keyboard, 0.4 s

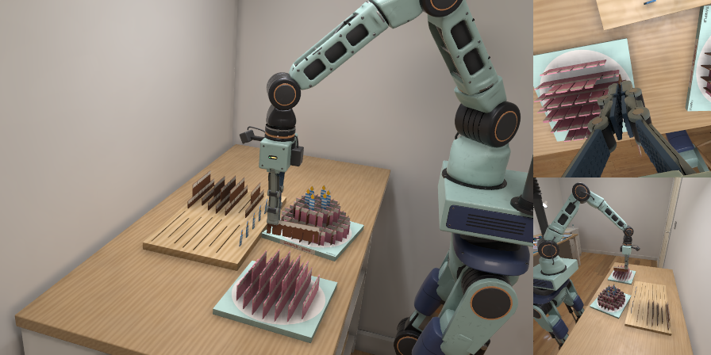R 48 514 1049, 0 100 0, 27 0 96, 1. Base. Camera 669, 2 37 93, 100 -6 0

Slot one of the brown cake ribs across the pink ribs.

> d4 f4 s14 e4 x1
